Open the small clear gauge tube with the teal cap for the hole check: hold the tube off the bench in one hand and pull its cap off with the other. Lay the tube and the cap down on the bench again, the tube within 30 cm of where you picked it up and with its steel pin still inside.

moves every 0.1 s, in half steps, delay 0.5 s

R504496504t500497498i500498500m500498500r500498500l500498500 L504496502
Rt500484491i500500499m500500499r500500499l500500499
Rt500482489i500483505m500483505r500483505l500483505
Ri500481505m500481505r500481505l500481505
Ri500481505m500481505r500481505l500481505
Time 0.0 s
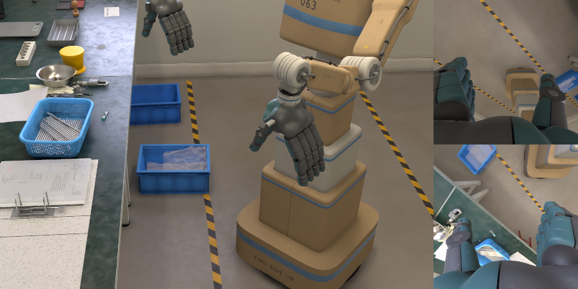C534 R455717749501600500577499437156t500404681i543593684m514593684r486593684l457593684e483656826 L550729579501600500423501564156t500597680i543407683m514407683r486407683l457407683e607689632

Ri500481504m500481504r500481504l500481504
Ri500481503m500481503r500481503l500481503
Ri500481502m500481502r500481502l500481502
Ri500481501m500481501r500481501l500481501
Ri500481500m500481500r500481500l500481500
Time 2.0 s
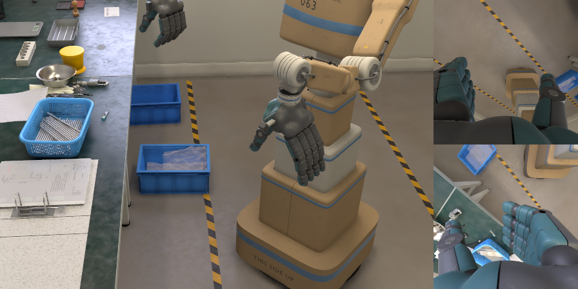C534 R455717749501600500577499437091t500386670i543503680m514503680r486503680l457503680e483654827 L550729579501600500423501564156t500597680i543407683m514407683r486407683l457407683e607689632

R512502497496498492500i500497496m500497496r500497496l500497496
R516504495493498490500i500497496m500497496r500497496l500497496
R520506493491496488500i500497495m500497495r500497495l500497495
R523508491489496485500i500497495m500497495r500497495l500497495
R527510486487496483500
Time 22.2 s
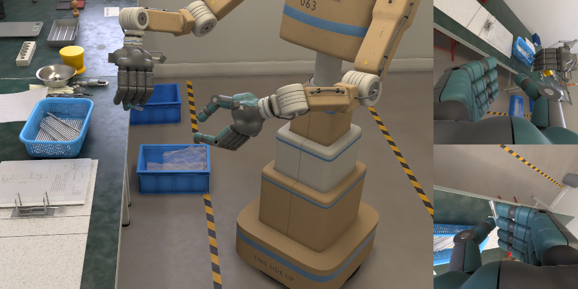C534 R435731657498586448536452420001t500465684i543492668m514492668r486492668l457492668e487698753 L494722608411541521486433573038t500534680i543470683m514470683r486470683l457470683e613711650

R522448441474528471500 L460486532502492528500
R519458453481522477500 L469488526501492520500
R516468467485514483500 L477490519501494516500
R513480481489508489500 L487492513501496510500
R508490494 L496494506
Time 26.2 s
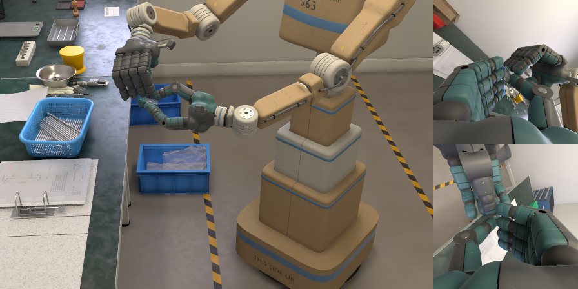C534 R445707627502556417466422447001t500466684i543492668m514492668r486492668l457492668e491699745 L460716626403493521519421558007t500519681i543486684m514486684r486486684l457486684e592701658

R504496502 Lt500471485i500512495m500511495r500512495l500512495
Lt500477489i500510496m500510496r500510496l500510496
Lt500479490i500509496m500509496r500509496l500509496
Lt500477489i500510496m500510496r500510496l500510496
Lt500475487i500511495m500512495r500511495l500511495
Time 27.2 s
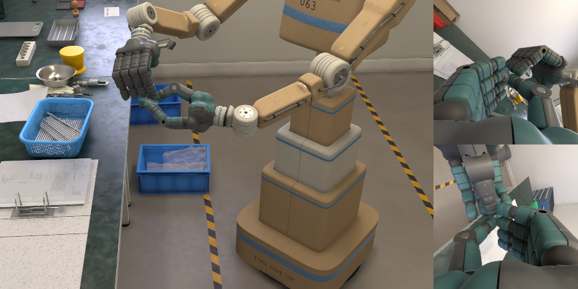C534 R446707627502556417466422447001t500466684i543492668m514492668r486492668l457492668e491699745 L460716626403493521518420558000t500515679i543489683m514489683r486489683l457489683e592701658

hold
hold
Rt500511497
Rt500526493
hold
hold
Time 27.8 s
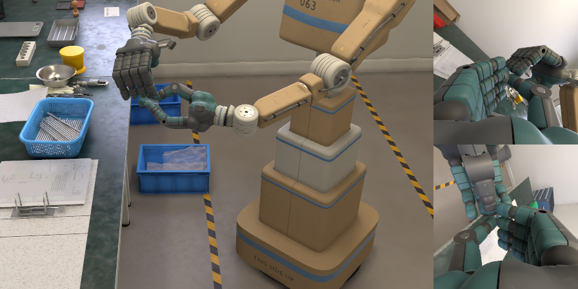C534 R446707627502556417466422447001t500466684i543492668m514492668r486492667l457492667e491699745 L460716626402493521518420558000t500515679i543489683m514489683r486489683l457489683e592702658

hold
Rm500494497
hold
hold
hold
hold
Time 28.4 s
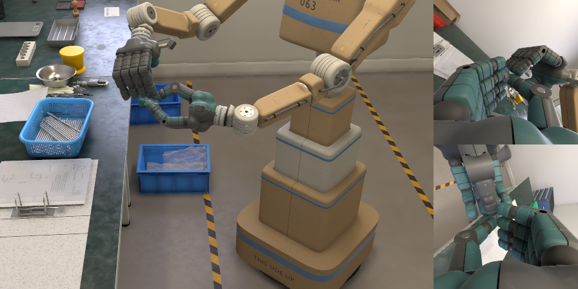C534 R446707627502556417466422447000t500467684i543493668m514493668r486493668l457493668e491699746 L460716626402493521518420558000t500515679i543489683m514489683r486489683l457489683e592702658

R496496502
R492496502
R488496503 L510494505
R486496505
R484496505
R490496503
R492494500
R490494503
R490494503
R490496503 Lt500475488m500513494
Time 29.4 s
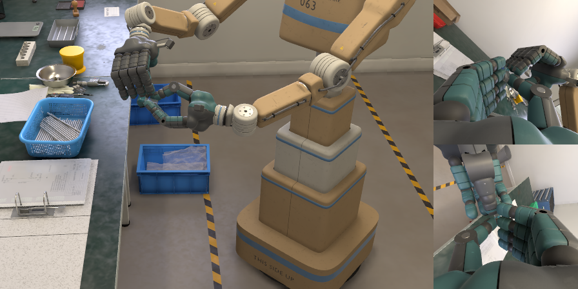C534 R444707628502556417466422447000t500467684i543493668m514493668r486493668l457493668e490698746 L459716626402493521518420558000t500515679i543489683m514489683r486489683l457489683e592702658

R490496503
R494494502 Lt500480491i500509496m500511495r500509496l500509496
R496494502 Lt500485494i500507497m500509496r500507497l500507497
R494494504 Lt500490497i500505498m500507497r500505498l500505498
R492494504
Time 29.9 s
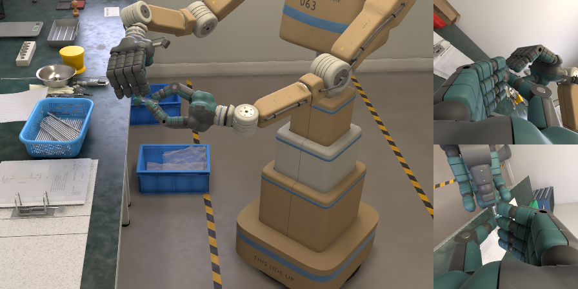C534 R441706628502556417466422447000t500467684i543493668m514493668r486493668l457493668e488696746 L460716626402493521518420558000t500515679i543489683m514489683r486489683l457489683e592702658

R490494505 Li500505498m500507497r500505498l500505498
R486494505
R482492505
R490494505
hold
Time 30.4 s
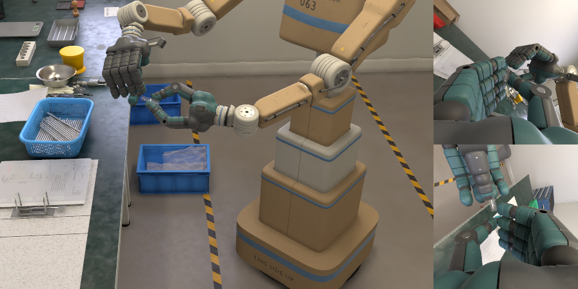C534 R438706629502556417466422447000t500468684i543494669m514494669r486494669l457494669e487694746 L460716626403493521519420558001t500516680i543489683m514489683r486489683l457489683e592702658

hold
hold
hold
R493502514505496510500
R482510529511490519500
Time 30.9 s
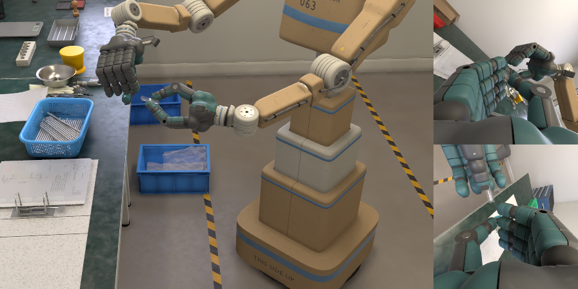C534 R433706630502556417466422447000t500468684i543494669m514494669r486494669l457494669e485692745 L460716626403493521519421558002t500516680i543489683m514489683r486489683l457489683e592702658

R475520546520482527500
R473530556524474535500
R480542563528468538500
R488552569532466538500
R492556571532466538500
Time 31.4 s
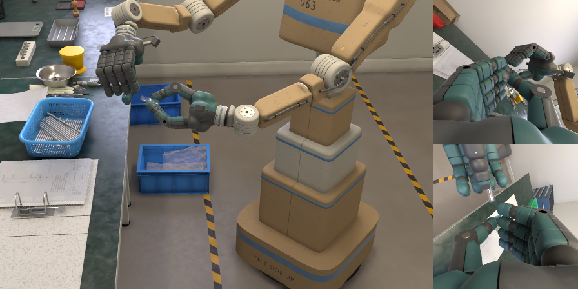C534 R432707632501558418471422444000t500468684i543494669m514494669r486494669l457494669e485691746 L460716626403493521519420558002t500516680i543489683m514489683r486489683l457489683e592702658

R494558572532464536500
R496560574534464534500
R496558574534464534500
R496560574534462532500
R494558574534462532500
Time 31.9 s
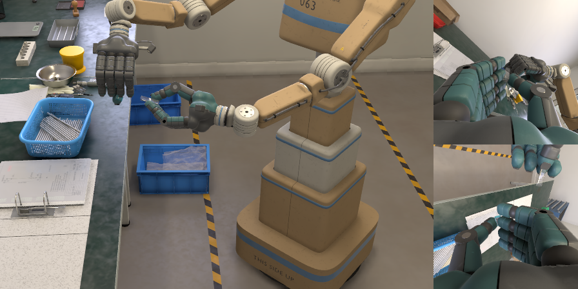C534 R426719648498576435514436424000t500468684i543494669m514494669r486494669l457494669e483691750 L460716626403493521519421558002t500516680i543489683m514489683r486489683l457489683e592702658

R493556577534464532500
R491554577534464530500
R489554577534462530500
R484554575534462530500
R484556575536462530500
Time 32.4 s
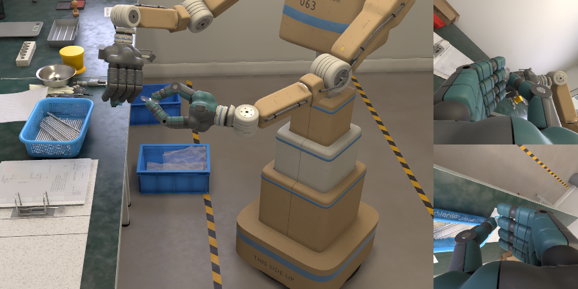C534 R423736667490590457554469422000t500468684i543494669m514494669r486494669l457494669e485696755 L460716626403493521519421558002t500516680i543489683m514489683r486489683l457489683e592702658

R482558573536460530500
R484562571538460528500
R488564565536462528500
R495564554534464528500
R503562542530466524500
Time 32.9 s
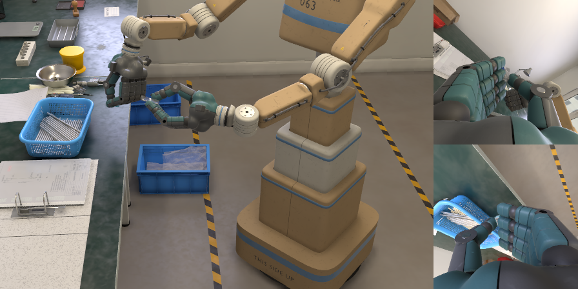C534 R418754690472594483584515447000t500468684i543494669m514494669r486494669l457494669e493707764 L460716626403493521519421558002t500516680i543489683m514489683r486489683l457489683e592702658

R505552524519478515500
R505542510506492508500
R504530500
R504520500
R502510500500500500500
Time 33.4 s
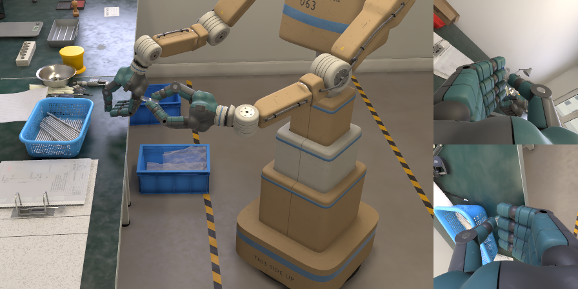C534 R414770707453588498587547486000t500468684i543494669m514494669r486494669l457494669e502716770 L460716626403493521519421558002t500516680i543489683m514489683r486489683l457489683e592702658

R502514502
hold
hold
Rt500500499i500500501m500500501r500500501l500500501
R504512502t500478500i500500501m500500501r500500501l500500501
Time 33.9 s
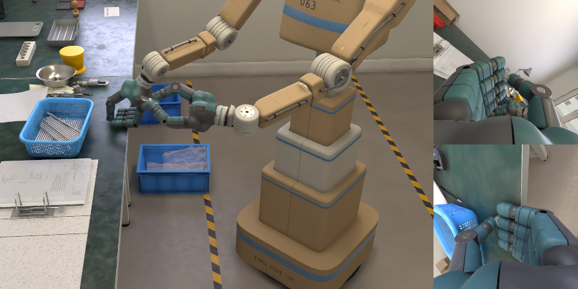C534 R414781710446584500584554500000t500468684i543494668m514494668r486494668l457494668e507720770 L461715626403493521519421558002t500516680i543489683m514489683r486489683l457489683e592702658

Rt500477500
Rt500476499i500501500m500501500r500501500l500501500
Rt500478497
Rt500483497
Rt500491498
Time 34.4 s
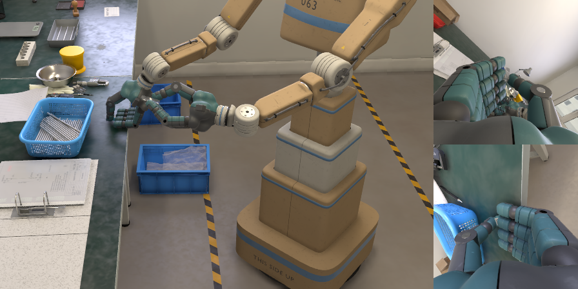C534 R414782710446584501584554500002t500466684i543493668m514493668r486493668l457493668e507720770 L460716626403493521519420558002t500516680i543489683m514489683r486489683l457489683e592701658

hold
hold
R508494504t500501500
R512484503
R512468501
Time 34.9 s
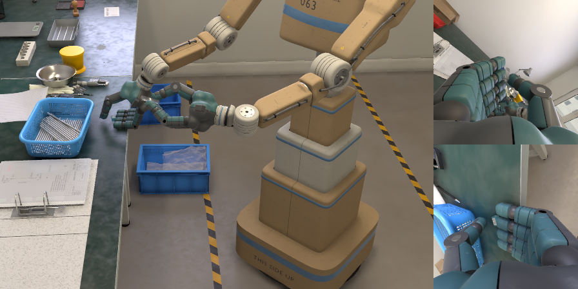C534 R414783710446584500584554499029t500437682i543492667m514492667r486492667l457492667e507720770 L460716626403493521519420558002t500516680i543489683m514489683r486489683l457489683e592702658

R510452497498502500500t500504499
R511438489492510494500t500506499
R513428479483522487500t500507499 L506494504
R512426461475530479500
R511430447468536474500t500504499
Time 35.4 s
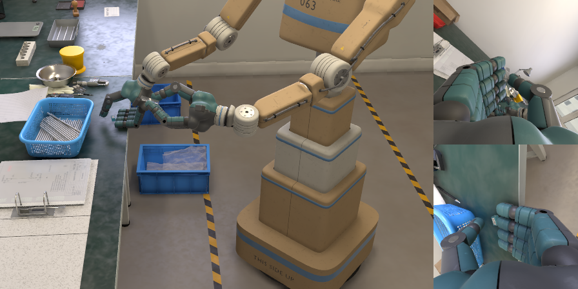C534 R415780710447585500585553500032t500436682i543493668m514493668r486493668l457493668e508720771 L460716626403493521519421558002t500516680i543489683m514489683r486489683l457489683e592702658

R516434439464540470500
R520436435464540470500
R522438429466538470500t500501500
R520438425466538470500
R520440425466538470500
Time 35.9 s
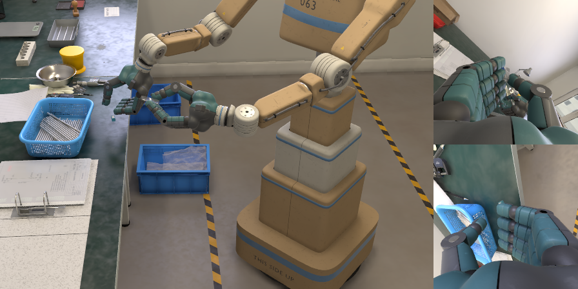C534 R419763702458591494588539473025t500442681i543493668m514493668r486493668l457493668e500714769 L460716626403493521519421558002t500516680i543489683m514489683r486489683l457489683e592702658

R518440425466536470500
R516440425466536472500
R516438427468536472500
R514438429468534470500
R510436429468534470500
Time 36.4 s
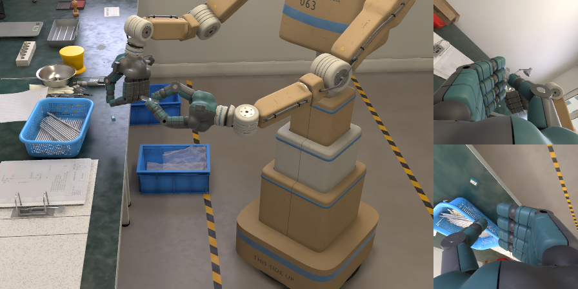C534 R423749684478595477578504438024t500444680i543493668m514493668r486493668l457493668e491706762 L460716626403493521519421558002t500516680i543489683m514489683r486489683l457489683e592702658

R508436431468536470500 Lt500490496m500508496
R508434431468536468500
R510434433468534468500
R512434433468534466500
R516438433468534464500
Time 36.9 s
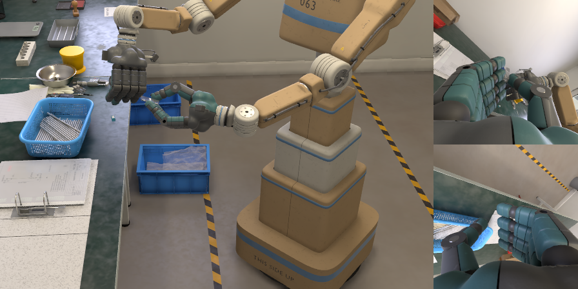C534 R427732662494588452544459420024t500444680i543493668m514493668r486493668l457493668e485695753 L460716626403493521519421558002t500516680i543489683m514489683r486489683l457489683e592702658

R520442435470532464500
R527454442474528467500
R531464452478524471500
R530474466483516477500
R525482476487510483500
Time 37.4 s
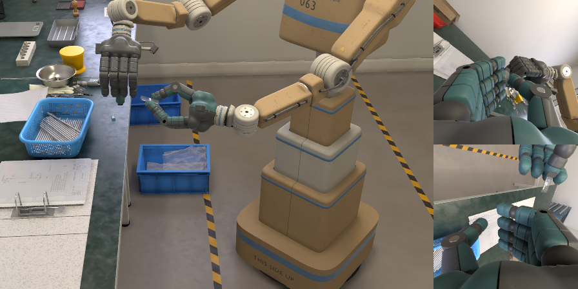C534 R429714642501571429499429429023t500444680i543493668m514493668r486493668l457493668e483690748 L460716626403493521519421558002t500516680i543489683m514489683r486489683l457489683e592702658

R515490487493506490500
hold
hold
hold
R518498499
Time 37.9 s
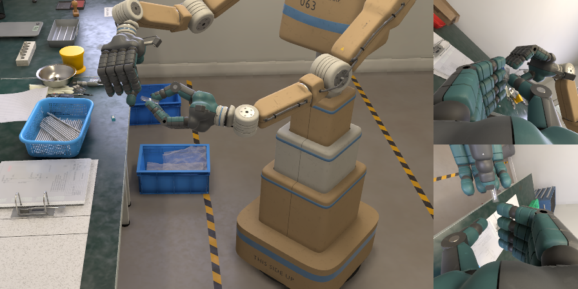C534 R435706630503557418467423446023t500444680i543493668m514493668r486493668l457493668e486692745 L460716626403493521519421558002t500516680i543489683m514489683r486489683l457489683e592702658

R534498494
R540498492
R536498492
R530498494
R524498497
R518500499
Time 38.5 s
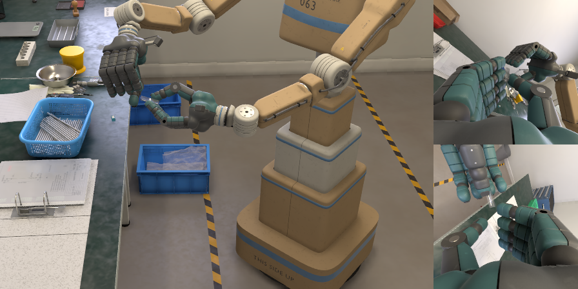C534 R438706629502556417465423447023t500444680i543493668m514493668r486493668l457493668e487694745 L460716626403493521519421558002t500516680i543489683m514489683r486489683l457489683e592702658

R512502501
R508500502
hold
hold
hold
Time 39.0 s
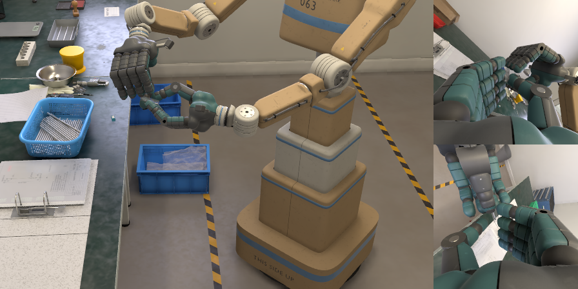C534 R445707627502556417465423447023t500444680i543493668m514493668r486493668l457493668e491698745 L460716626403493521519421558002t500516680i543489683m514489683r486489683l457489683e592702658

Rt500512500
Rt500507502
Rt500507502
Rt500506502
Rt500508501
Rt500509501
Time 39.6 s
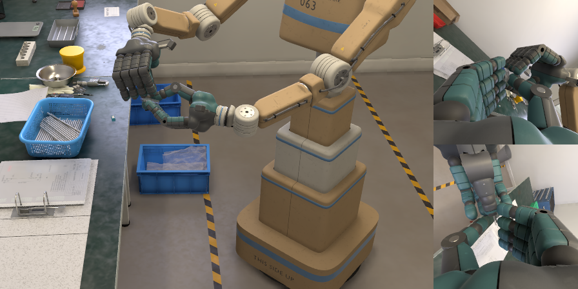C534 R446707627502556417465423447024t500444680i543494668m514494668r486494668l457494668e491699745 L460716626403493521519421558002t500516680i543489683m514489683r486489683l457489683e592702658

Rt500509500
Rt500509500
Rt500509500
Rt500509500
Rt500509500
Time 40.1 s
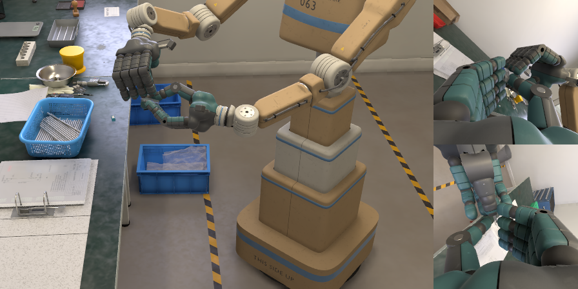C534 R446707627503556417465423447013t500455682i543494668m514494668r486494668l457494668e491699745 L460716626403493521519421558002t500516680i543489683m514489683r486489683l457489683e592702658

Rt500509500
Rt500509499 Lt500493498i500504499m500507497r500504499l500504499
Lt500498499i500501499m500502499r500501499l500501499
Lt500501500i500499500m500499500r500499500l500499500
Lt500501500i500499500m500499500r500499500l500499500
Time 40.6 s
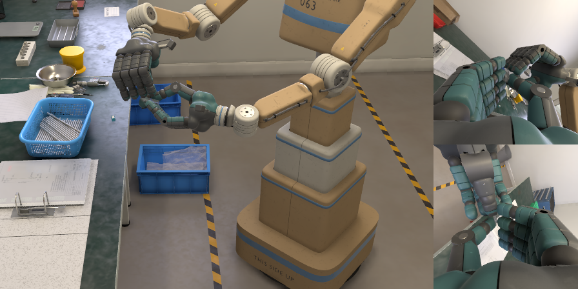C534 R446707627503556417465423447003t500465683i543494668m514494668r486494668l457494668e491699745 L460716626403493521519421558002t500516680i543489683m514489683r486489683l457489683e592702658

Lt500502500i500498500m500498500r500498500l500498500
Lt500503500i500498500m500498500r500498500l500498500
Lt500507500i500493500m500493500r500493500l500493500
Lt500514500i500488500m500489499r500488500l500488500
Lt500518500i500488500m500485499r500488500l500488500
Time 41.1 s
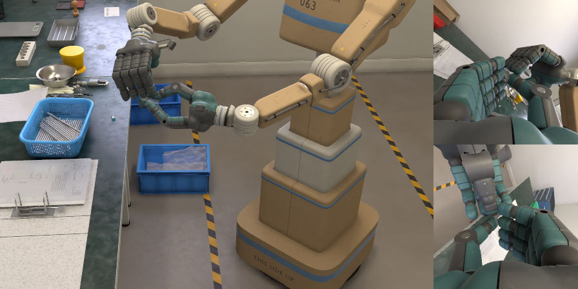C534 R446707627503556417465423447001t500468683i543495668m514495668r486495668l457495668e491699745 L460716626403493521519421558003t500517680i543488684m514488684r486488684l457488684e592702658

Lt500517500m500491500
Lt500515500m500496500
hold
hold
Lt500496501
